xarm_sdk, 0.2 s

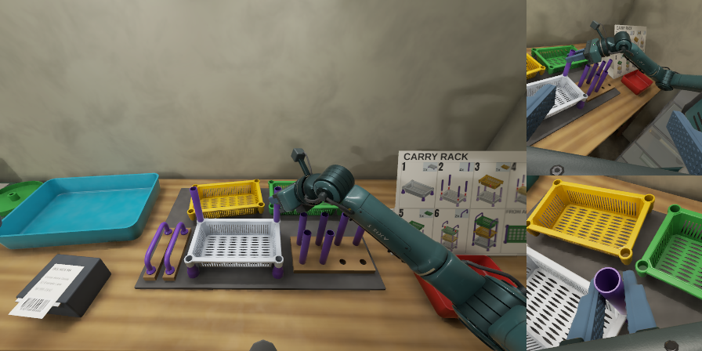R 572 -38 944, 57 47 -67, 64 -77 1, 19. L 235 273 1182, 50 -83 -25, -81 -55 22, 110. Base. Head 0 36. Camera 115 0 1352, 81 0 -59, 0 -100 0
right.set_servo_cartesian([572.2, -38.0, 944.5, 179.3, -47.9, 40.4])
right.set_gripper_position(145)
left.set_servo_cartesian([235.1, 273.1, 1182.3, 138.6, -70.3, -16.1])
left.set_gripper_position(850)
base.move(0.0, 0.0, 0.0)
head.move(0.0, 36.2)

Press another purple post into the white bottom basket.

right.set_servo_cartesian([572.4, -38.9, 930.6, 179.5, -46.9, 40.2])
right.set_gripper_position(75)
left.set_servo_cartesian([236.3, 273.1, 1181.8, 138.5, -70.2, -16.0])
base.move(-0.1, -0.1, 0.0)
head.move(0.1, 36.2)
